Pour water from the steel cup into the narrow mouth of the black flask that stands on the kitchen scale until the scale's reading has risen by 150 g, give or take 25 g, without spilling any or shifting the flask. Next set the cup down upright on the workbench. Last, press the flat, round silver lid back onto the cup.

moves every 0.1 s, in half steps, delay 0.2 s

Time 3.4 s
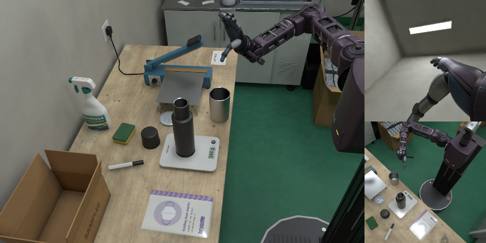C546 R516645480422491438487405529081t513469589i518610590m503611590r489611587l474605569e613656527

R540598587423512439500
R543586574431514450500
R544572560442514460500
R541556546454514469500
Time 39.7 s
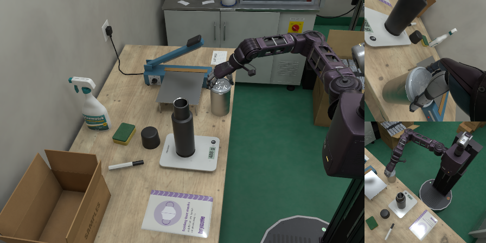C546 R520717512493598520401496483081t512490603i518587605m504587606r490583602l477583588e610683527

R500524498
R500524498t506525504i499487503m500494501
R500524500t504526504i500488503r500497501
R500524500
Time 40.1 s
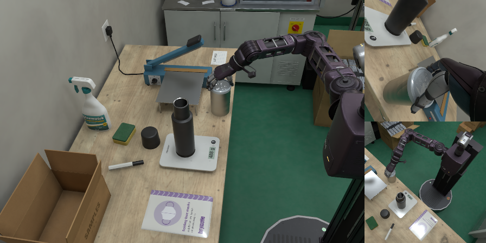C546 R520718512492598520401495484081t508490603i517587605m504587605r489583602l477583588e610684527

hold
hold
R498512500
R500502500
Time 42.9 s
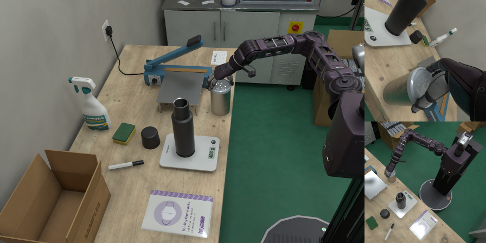C546 R520717512492598520401496484081t508489602i518587605m504587606r490581603l477583588e610684527

Rt501489494i500513493m500511494r500518494l500512492
Rt501490494i500511494m500508495
Rt501494496i500505496r500512495
Rt501500500m500502499r500503498
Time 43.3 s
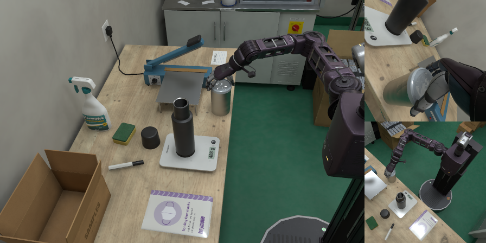C546 R520718512493598520401496484081t509481599i518596601m503596602r489593600l477591583e610684527

Rt504502502l500501499
Rt502502501
Rt501501500
Rt499501500
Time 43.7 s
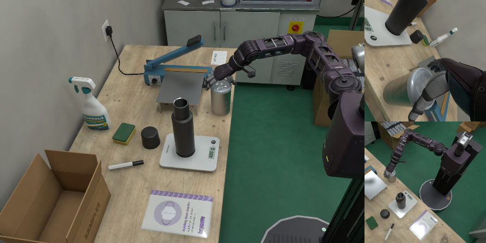C546 R520718512493598520401496484081t512479598i518598599m503599600r489600597l477595580e610684527

Rt501500500
hold
R502494498
R502486498
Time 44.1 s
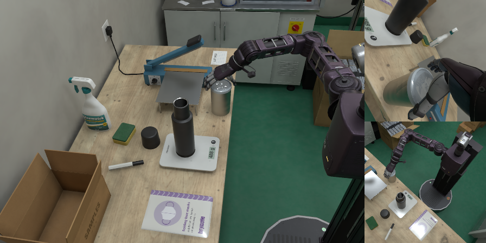C546 R520718512493598520401496484081t512480598i518598599m503599600r489600597l477595581e610684527

R504474499
R508462500
R515448501
R521440501
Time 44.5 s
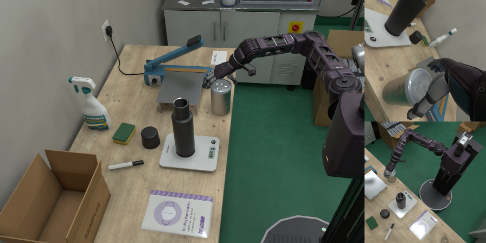C546 R521714513493598520401496484081t513480598i518598599m503599600r489600597l477595581e610683527

R523444501
R521452501
R515464501
R510478500
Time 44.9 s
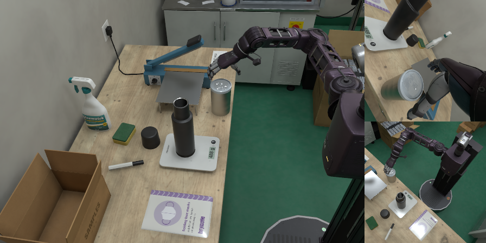C546 R525702513493598520401496483081t513480598i518598599m503599600r489600597l477595581e612680527

R504490499
hold
hold
hold
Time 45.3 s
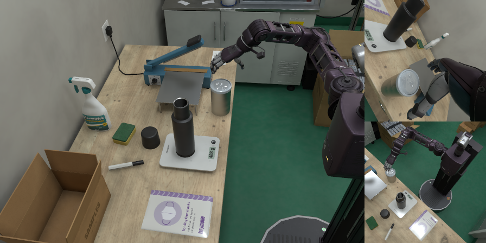C546 R527698514493598520401496484081t513480598i518598599m503599600r489600597l477595581e612680527

hold
hold
hold
hold
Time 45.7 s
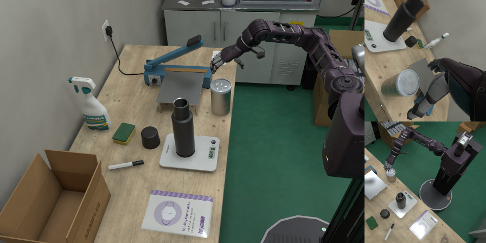C546 R527698514493598520401496484081t513480598i518598599m503599600r489600597l477595581e612680527

hold
hold
hold
hold
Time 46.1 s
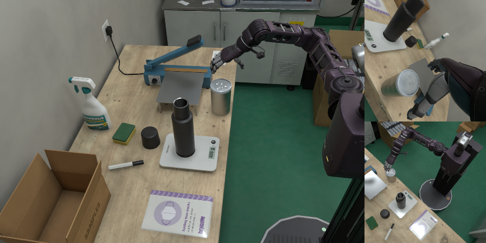C546 R527698514493598520401496484081t513480598i518598599m503599600r489600597l477595581e612680527

hold
hold
hold
hold
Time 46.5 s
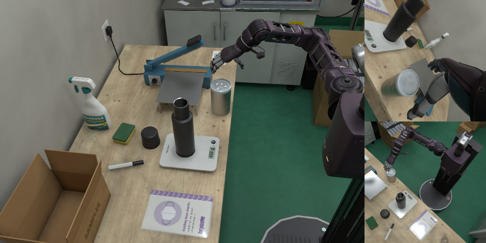C546 R527698514493598520401496484081t513480598i518598599m503599600r489600597l477595581e612680527

hold
hold
hold
hold
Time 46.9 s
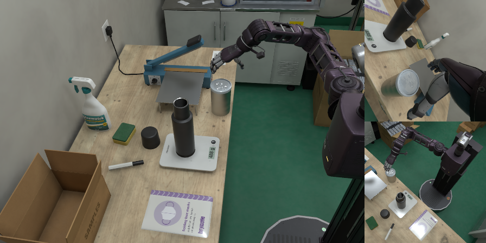C546 R527698514493598520401496484081t513480598i518598599m503599600r489600597l477595581e612680527

done
